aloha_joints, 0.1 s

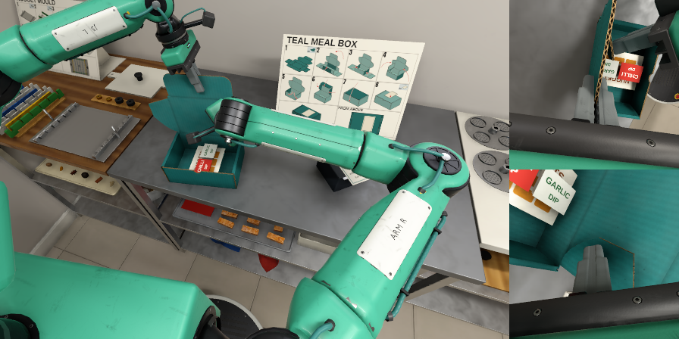R joints 88 37 -85 118 -126 64 -51, 606 -34 1017, 59 39 -70, 41 60 68, 0. L joints 106 21 -88 79 -70 87 -29, 645 18 1118, 0 -25 -97, -100 -3 1, 2. Torso joints 592. Base. Camera 103 -235 1521, 58 13 -80, 17 -99 -3
[1.842, 0.364, -1.540, 1.377, -1.217, 1.520, -0.499, 0.02, 1.535, 0.654, -1.492, 2.066, -2.191, 1.117, -0.896, 0.00, 0.592, 0.000, 0.000, 0.000]

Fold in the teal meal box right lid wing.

[1.838, 0.366, -1.543, 1.379, -1.219, 1.517, -0.497, 0.00, 1.531, 0.748, -1.464, 2.137, -2.046, 1.085, -0.964, 0.00, 0.592, 0.000, 0.000, 0.000]
